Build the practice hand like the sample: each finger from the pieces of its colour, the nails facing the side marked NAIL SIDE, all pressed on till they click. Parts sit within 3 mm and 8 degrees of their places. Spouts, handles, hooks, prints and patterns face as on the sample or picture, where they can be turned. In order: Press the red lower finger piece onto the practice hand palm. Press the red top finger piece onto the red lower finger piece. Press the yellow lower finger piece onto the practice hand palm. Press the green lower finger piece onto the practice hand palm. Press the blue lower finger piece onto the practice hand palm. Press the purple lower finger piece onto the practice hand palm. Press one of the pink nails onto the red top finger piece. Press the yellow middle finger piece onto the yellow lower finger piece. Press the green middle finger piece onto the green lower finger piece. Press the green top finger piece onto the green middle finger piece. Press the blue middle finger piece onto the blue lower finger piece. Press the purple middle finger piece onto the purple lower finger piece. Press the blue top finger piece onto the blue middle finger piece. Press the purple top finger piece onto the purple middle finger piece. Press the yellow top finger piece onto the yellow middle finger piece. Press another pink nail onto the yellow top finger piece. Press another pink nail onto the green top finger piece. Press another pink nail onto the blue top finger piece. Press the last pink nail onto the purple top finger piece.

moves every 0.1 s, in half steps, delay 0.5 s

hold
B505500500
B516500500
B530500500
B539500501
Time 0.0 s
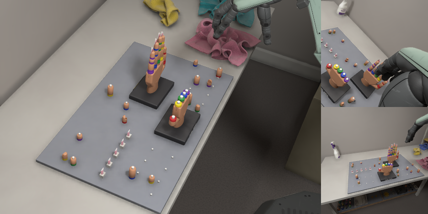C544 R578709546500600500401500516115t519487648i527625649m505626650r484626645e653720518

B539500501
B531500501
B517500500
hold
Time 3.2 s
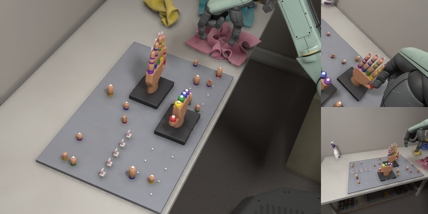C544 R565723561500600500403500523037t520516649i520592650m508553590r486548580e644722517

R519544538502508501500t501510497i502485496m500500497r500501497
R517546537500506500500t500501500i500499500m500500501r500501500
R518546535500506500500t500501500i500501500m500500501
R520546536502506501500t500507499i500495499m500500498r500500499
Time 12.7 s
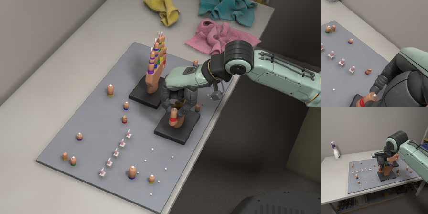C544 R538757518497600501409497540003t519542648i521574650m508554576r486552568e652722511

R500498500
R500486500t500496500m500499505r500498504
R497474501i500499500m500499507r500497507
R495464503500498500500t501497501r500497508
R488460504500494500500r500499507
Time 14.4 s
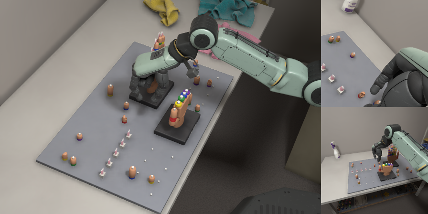C544 R515756528500600500401500511010t520536649i521577650m508552587r487549579e628720515

R502516501
R503506499
hold
hold
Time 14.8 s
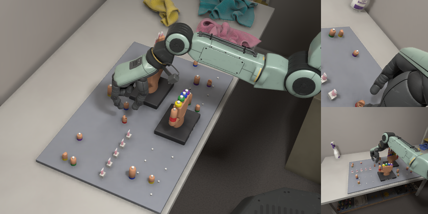C544 R504769532501600500400501499010t520536649i521577650m508552589r487549579e617716518

R500514500
R500526500
R501530498
R501528498t500502500
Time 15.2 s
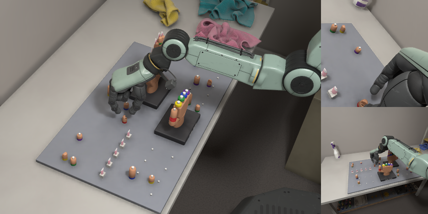C544 R503773533500600500400500498010t520536649i521577650m508552589r487549579e617716518

R502520501t500505500i500497501
R502512501t500505500
R500506500t500505500i500496500
Rt500505500i501494500
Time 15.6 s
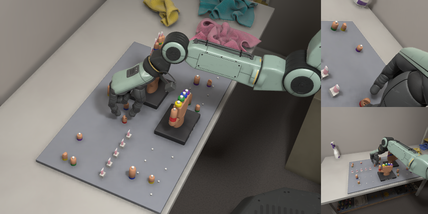C544 R503776533500600500400500498010t520536649i521577650m508552589r487549579e617716518

Rt500505500i501494500
Rt500502499i500497499
Rt501508497i501492497m500500498r500500498
Rt501514495i502487495m500500496r500500496
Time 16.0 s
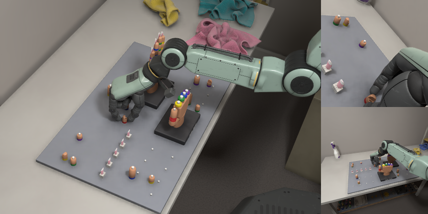C544 R503781533500600500400500498005t520539649i521575651m508552589r487549579e617716518

Rt501516495i502486495
Ri502485495m500500496r500500497
R500496500t502513496i502488496m500500496r500500497
R500486500t502508498i501493498m500500496r500500497
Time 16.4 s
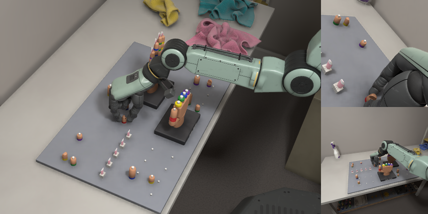C544 R503781532500600500400500498001t520542649i521572651m508552589r487549579e617716518

R504474499500502500500t502507498i501494498m500500496r500501497
R516458495500508500500m500500496r500501497
R529444489500512500500r500501497
R542434482500516500500i501493498m500501497r500501497
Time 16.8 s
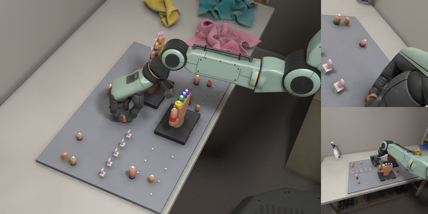C544 R503781532500600500400500498000t519543648i521571650m508553585r487549575e617716518

R554428478500518500500t502509497i501491497r500501498
R561428476499522497500t502511497i501489497m500501498r500501498
R561430474499524497500t502512496i502488496r500501499
R564434473501524498500t502514496i502487496
